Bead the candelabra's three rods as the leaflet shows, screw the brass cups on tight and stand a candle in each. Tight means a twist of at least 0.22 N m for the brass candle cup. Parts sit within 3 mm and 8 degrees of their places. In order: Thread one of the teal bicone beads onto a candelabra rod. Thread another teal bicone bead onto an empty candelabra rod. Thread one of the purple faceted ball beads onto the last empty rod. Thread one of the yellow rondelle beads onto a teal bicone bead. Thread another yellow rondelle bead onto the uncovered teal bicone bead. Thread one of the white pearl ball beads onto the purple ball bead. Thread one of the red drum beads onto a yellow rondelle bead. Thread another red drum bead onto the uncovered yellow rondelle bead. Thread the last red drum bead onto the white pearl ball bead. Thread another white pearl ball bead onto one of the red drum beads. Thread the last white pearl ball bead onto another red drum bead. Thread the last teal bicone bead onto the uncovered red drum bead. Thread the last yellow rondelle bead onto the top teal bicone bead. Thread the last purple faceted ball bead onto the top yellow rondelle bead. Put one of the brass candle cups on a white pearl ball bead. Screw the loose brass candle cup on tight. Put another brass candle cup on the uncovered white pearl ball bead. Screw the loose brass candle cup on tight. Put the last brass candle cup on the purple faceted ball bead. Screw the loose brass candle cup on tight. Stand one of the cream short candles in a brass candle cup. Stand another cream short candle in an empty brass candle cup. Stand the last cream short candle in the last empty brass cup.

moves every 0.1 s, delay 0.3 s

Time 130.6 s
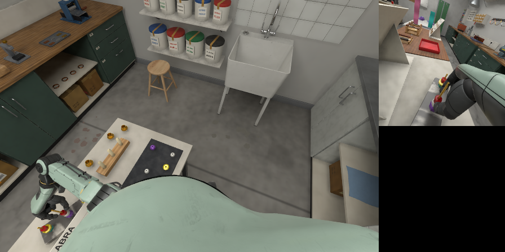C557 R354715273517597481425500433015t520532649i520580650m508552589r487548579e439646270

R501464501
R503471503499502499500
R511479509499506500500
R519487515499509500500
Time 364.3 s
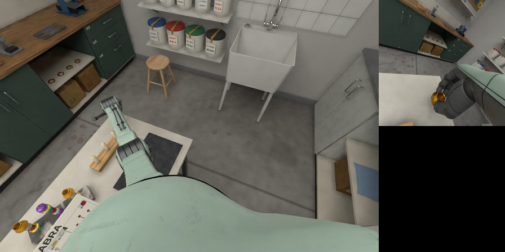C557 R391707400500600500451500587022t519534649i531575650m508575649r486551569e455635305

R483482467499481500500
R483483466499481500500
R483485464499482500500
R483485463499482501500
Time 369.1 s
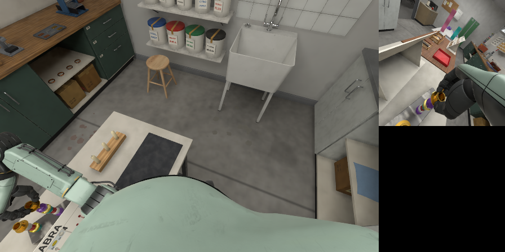C557 R355671273500600500457500410022t520534648i530575650m508575649r486552567e436644269

hold
hold
hold
R500501500t501509498i500495499
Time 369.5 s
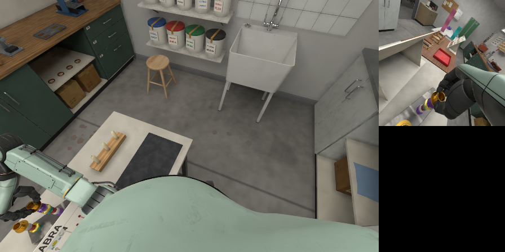C557 R355672273500600500457500410022t520534648i530575650m508575649r486552567e436644269

R500502500i499494499m500496499
Rt501510498
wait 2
R500502501500519500500
R500502501500538500500
R501501501500543500500
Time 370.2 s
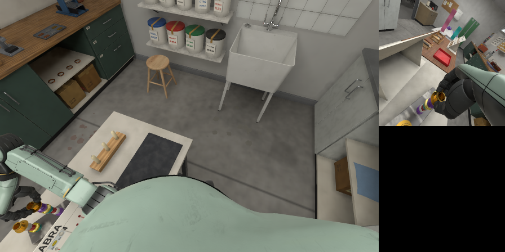C557 R355673273500600500457500410022t520534648i531575650m508575650r486552567e436645269

R500501501500543500500
R500502500500543500500
R500501500501541500500
R500501501501540500500
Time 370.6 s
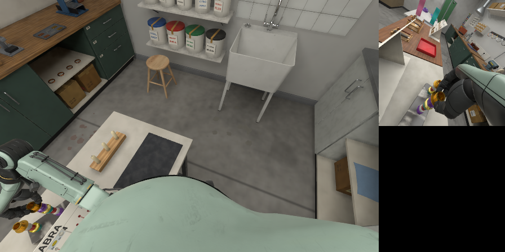C557 R355673273500600500422500437021t520535648i531576650m508575650r486552567e445652264

R500501501500540500500
R500501501501539500500
R500501501501539500500
R499501501501539500500
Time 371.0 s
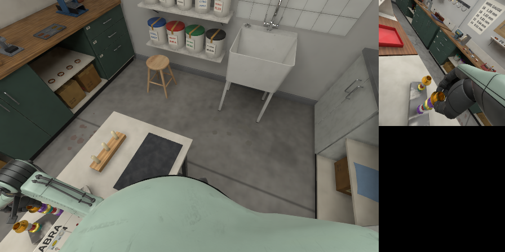C557 R355673273500600499400500496021t520535648i531575650m508574650r486552567e454659255

R499501501501539500500
R500501501501539499500
R500501501500540499500
R500501501500542499500
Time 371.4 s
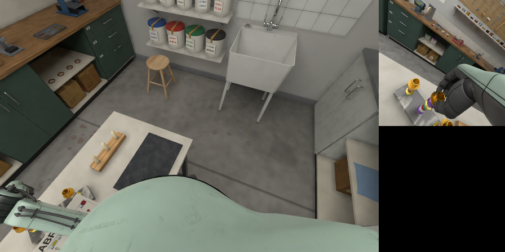C556 R355673273500600499416500554021t520534648i531575650m508574649r486552567e455660248

R500501501501543499500
R500501501501534499500t501505499i500498499m500499500
R500501501500516499500t501500500i500501500m500501500
Rt501500500
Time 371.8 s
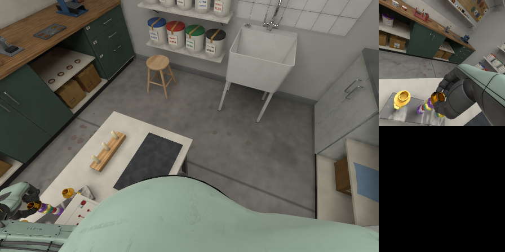C556 R355673273499600499472500596021t519534648i530574650m508574649r486552567e443654242

R500501501500500499500t501500500i500501500m500501500
R500501501t501500500i500502500m500501500
Rm500502500
Rt500496499i500505500m500505500r500500501
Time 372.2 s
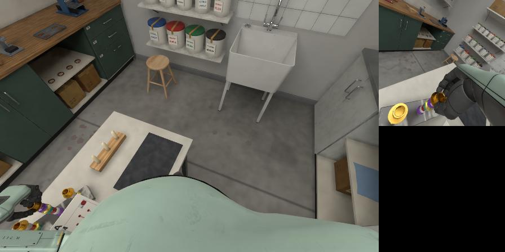C557 R355673273499600500494500600024t519531649i531575650m508574649r486552567e440652242

Rt500494499i500508500m500508500r500498506
Ri500506500
Rt500499500r500499506
Rt500502501r500499506
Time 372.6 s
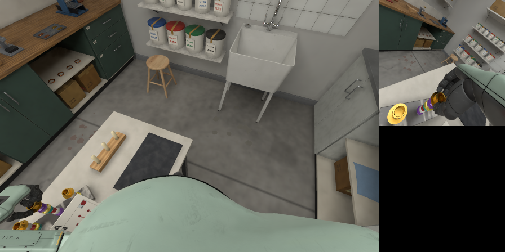C557 R355673273500600500494500600028t519530649i531578650m508577649r486552567e440652242

R500500499500490500500t500503501r500499506
R500499500500472500500r500499504
R501499500500461500500t500501500
R502499500500458500500
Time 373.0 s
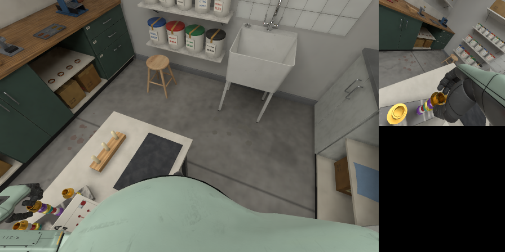C557 R355673273500600500494500600038t519526648i531584650m508583649r486549575e440652242

R501499500500458501500
R500499500499459501500
R500500500499461501500
R500500500499461501500
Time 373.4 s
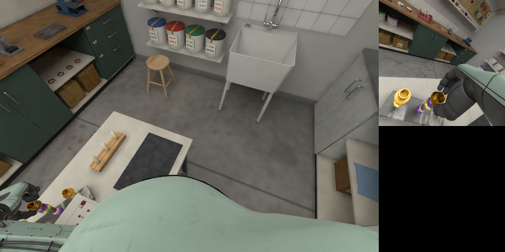C557 R355673273501600500445500583036t519528649i531584650m508583649r486548579e450658244

R500499500499461501500
R500498501500462501500
R500499501500462500500
R500500500499461500500
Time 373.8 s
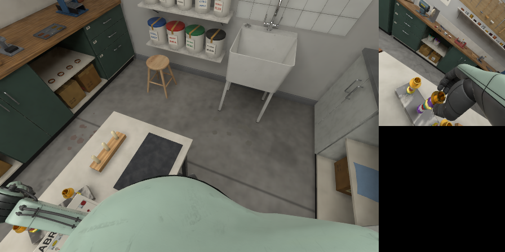C557 R355673273500600500407500536036t519528649i531584650m508583649r486548579e456661250

R499499500499460500500
R499499501499458500500
R500499501499457500500t500501500i500498500
R500499500499456500500t500505500i500495500m500496500
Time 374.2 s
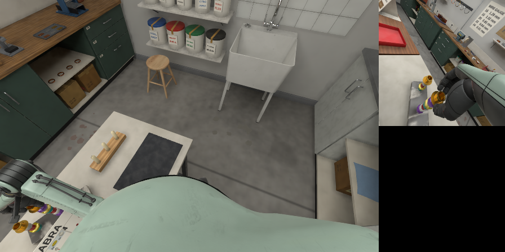C557 R355673273500600501403500477036t519528649i531584650m508583649r486548579e453658257

R500498499499456499500t500508500i500494500m500493500
R500498500499467499500t500505500i500494500
R500499500499485500500t500504500i500494500m500495500
Rt500501500i500499500m499500500
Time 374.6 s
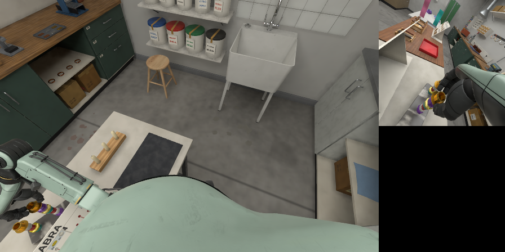C557 R355673273499600501437500422033t519530649i531582650m508582649r486548579e442650266

R501499500t500505498i500499499m500499499
Rt501509498i499497499m500498499r500500497
Rt501511497i499496498m500496498
R500499500500510499500t501506498i500497499m500497499r500500496
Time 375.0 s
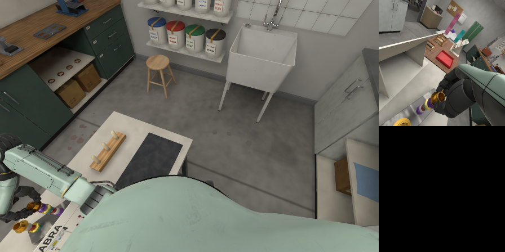C557 R355672273499600500463499407024t519534649i531576650m508577650r486548579e435644269

R500499500500528500500r500500497
R500499500501540500500r500500497
R501499499500543500500t501507499r500500497
R501500499500543500500t501508498i499496499r500501497
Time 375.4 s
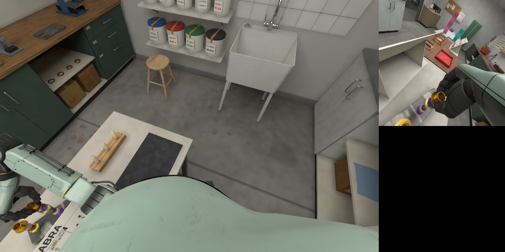C557 R355672273500600500452500412022t520535648i531576650m508576649r486549575e440647267

R500500500500541500500t501509498m500497499r500501497
R500500500501540501500t502509498i499495499m500496499r500501497
R500500499501539500500r500501497
R500500499501539500500
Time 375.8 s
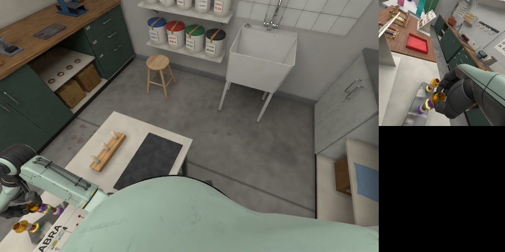C557 R355672273501600499412500453022t519536648i531576650m508576649r486549572e449655261

R500500500501538500500
R500500500500538500500r500501499
R500500500500538499500
R500500500501538499500
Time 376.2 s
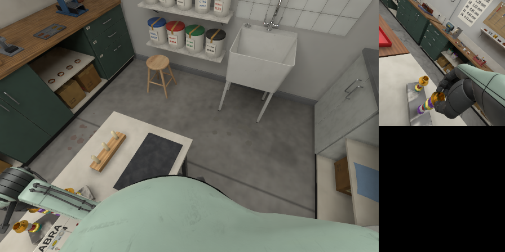C557 R355672273500600499401500513021t519536648i531576650m508576649r486550568e456660253

R500500500501540499500
R500500500501541499500
R500500500500542499500
R500500500500543500500
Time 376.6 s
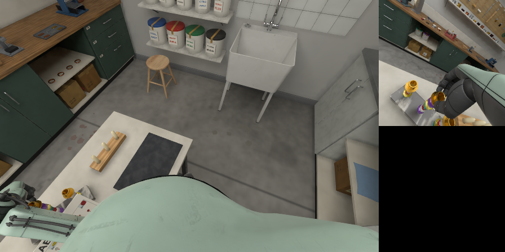C557 R355672273500600499430500572021t519535648i531576650m508576649r486551567e452659245

R500500500501533499500t501505499i499498499m500498499
R500500501501515499500t501500500i500501500m500500501
Rt500499500m500501500
Ri500501500m500501500
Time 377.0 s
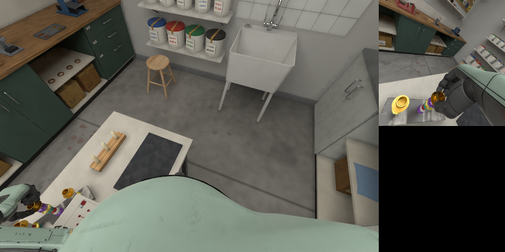C557 R355672273499600499481500598021t519535648i531575650m508576649r486551567e443654242

R500500500499500500500t500499500i500501500m500501500
Ri500502500m500502500
Rt500496500i500505500m500506500r500500501
Rt500495500i500506500m500506500r500498506
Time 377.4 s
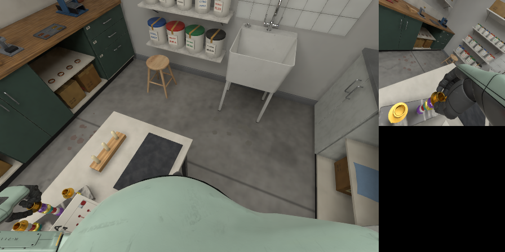C557 R355672273500600500494500600024t519533649i531577650m509577650r486551567e439652241

Rt500496500r500499506
Rt500499500r500499507
Rr500499506
R500500500500490500500r500499505
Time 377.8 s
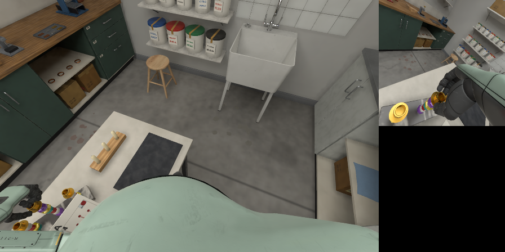C557 R355672273500600500494500600034t519529649i531582650m509583650r486550571e439652241

R500500500500472500500r500499503
R501500500500460500500
R502499501500458501500r500500501
R501499501500458501500
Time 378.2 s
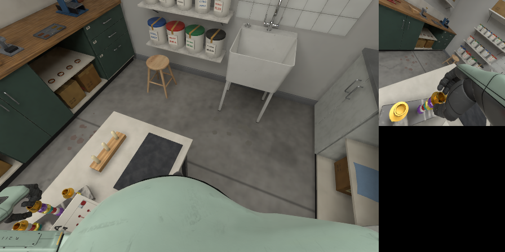C557 R355673273500600500488500599036t519529649i531583650m509583650r486549578e441653242

R500500501500459501500
R500500501500461501500
R500500500499462501500
R500499500499462501500
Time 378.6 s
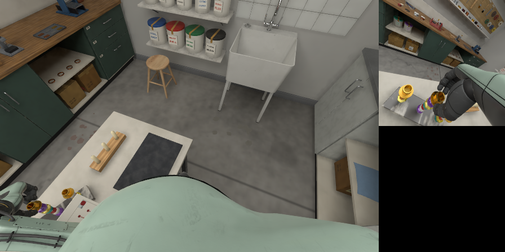C557 R355672273501600500432500573036t519529649i531583650m509583650r486549580e452659245

R500499501499462501500
R500499501499461500500
R500500501499460500500
R500500501499460500500
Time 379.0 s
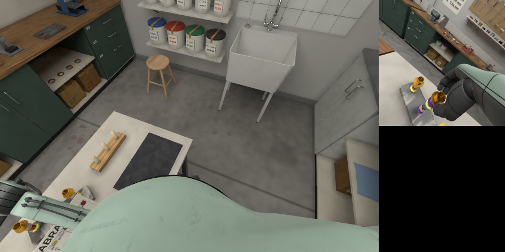C557 R355673273500600500402500522036t519529649i531583650m509583650r486549580e456660251

R500499501499459500500
R500499501499457500500t500501500i500499500m500499500
R500499501499456500500t500504500i500496500m500495500
R499499500499456500500t500508500i500492500m500492500
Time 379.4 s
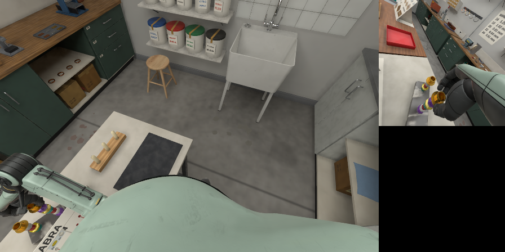C557 R355673273500600501408501462036t519529649i531583650m509583650r486549580e451656260

R499499500499467500500t500504500i500495500m500495500
R500499500500485500500t500504500i500495500m500495500
Rt500501500i499500500m500499500
Rt501505499i499498499m499498499r500500498
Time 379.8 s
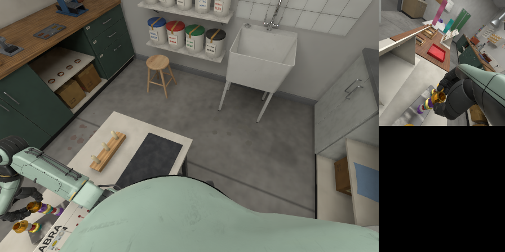C557 R355673273499600500457500410025t519534649i531578650m509578650r486549580e436644269

Rt501509498i499496499m499497498r500500496
Rm500496498
R500499500500510499500t501510498i500495499m500495498r500500496
R500499500500528500500t500508498r500500497
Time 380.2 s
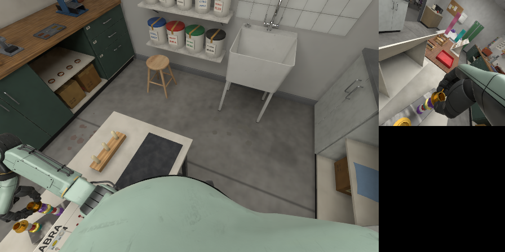C557 R355673273499600500463500407023t519534649i531577650m508577650r486549579e435644269

R501499500500540500500t500506498i499497499m500496499r500500497
R501499500500543500500t501507498i499496499r500501497
R500500500500543501500t502508498m500495499r500501497
R500500500500541501500t502509498i499495499m500494498r500501497
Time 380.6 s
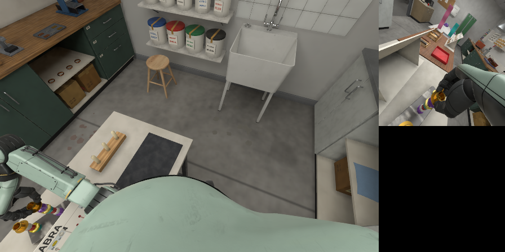C557 R355673273500600500438500421021t519536649i531576650m508576650r486549574e443650266

R501499500500540500500m500495498r500501497
R501500500501540500500
R500500500501539500500r500501498
R500500500501538500500
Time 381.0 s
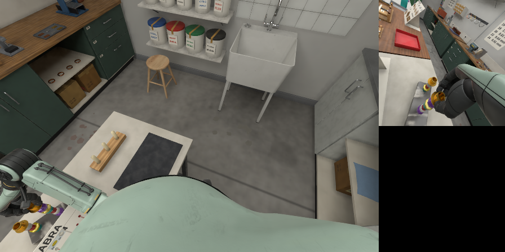C557 R355673273500600499406500467021t519536648i531576650m508576650r486550570e452657259

R500500500501537500500
R500500500500537500500
R500500500500538499500
R500500501501540499500
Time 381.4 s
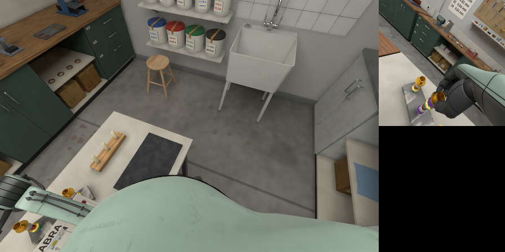C557 R355673273500600500406500534021t519536648i531576650m508575650r486551567e456661250

R500500501501541499500
R500500500500542499500
R500500501500543499500
R500500501501533499500t500505499i500498499m500498499
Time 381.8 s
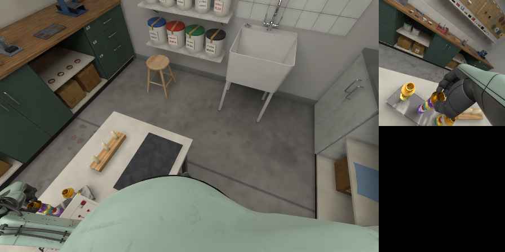C557 R355673273500600499436500577021t519535649i531575650m508575649r486551567e452659245

R501500501501515500500t500501500i500501500m500501500
R501499501500504500500t501500500
R501500501t501500500i500501500m500501500
Rt500499500i500501500m500501500
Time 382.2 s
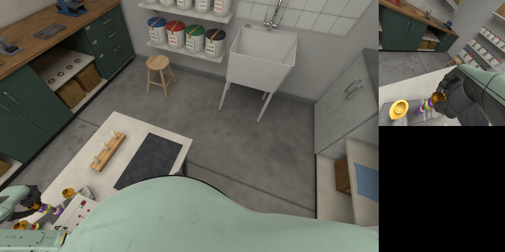C556 R355673273500600500493500600022t519534649i531575650m508575649r486551567e440652241

Ri500502500m500502500
Rt500496499i500505500m500505500r500500501
Rt500494499i500506500m500506500r500498506
Rt500495500m500505500r500499506
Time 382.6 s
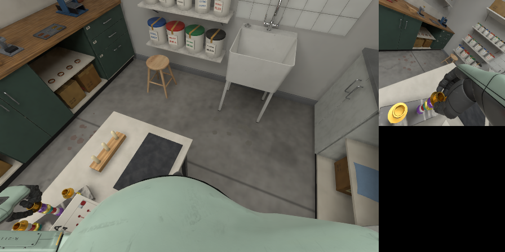C557 R355673273500600500495500600025t519533649i531577650m508577650r486551567e439652241

Rt500499500r500499507
Rr500499506
R500500500500490500500r500499505
R500500500500472500500r500499503
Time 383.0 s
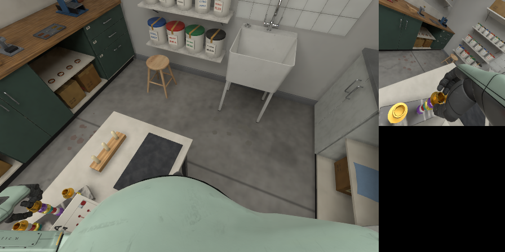C557 R355673273500600500494500600036t519527648i531583650m508583650r486550572e440652241

R501499500500460500500r500500502
R501499500500458501500
R501499500500458501500
R500499500500459501500
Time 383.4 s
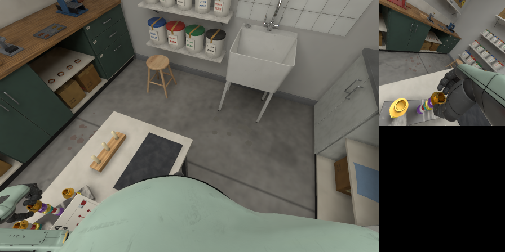C557 R355673273501600500467500594036t519528648i531583650m508583650r487548579e447656243

R499499500499461501500
R500500501499462500500
R500500501499462500500
R500499501499461501500
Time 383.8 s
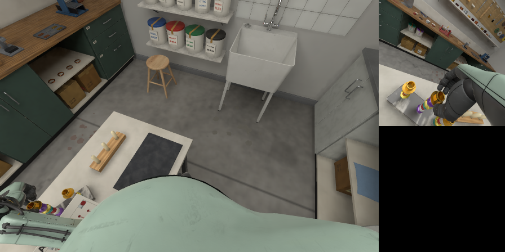C557 R355673273500600501421500562036t519528648i531583650m508584650r486549580e454660247

R500499501499461501500
R500499500499461501500
R499499500499460500500
R499499501499458500500
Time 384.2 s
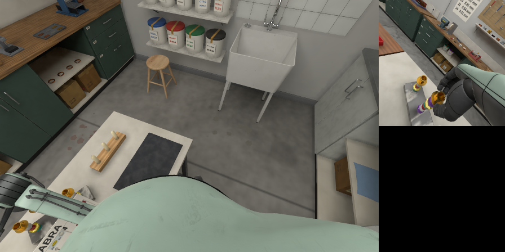C557 R355673273500600501400500499036t519528648i531583650m508584650r486549580e455659255

R500499501499457500500i500499500
R500500501499457500500t500503500i500495500m500496500
R500499500499456500500t500507500m500492500
R500498500500466499500t500510500i500495500m500494500
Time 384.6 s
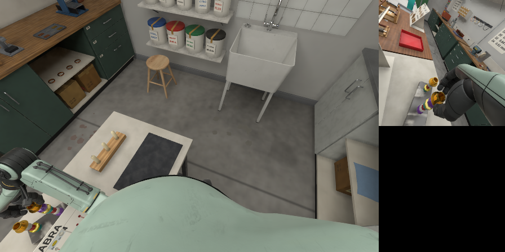C557 R355673273500600501415500447036t519528648i531583650m508584650r486549580e448654262

R499499500500485499500t500505500i500495500m500495500
R500499500t500498500i500499500m499500500
Rt500502499i499499499m500498499r500500499
Rt500506499i499498499m500497499r500500496
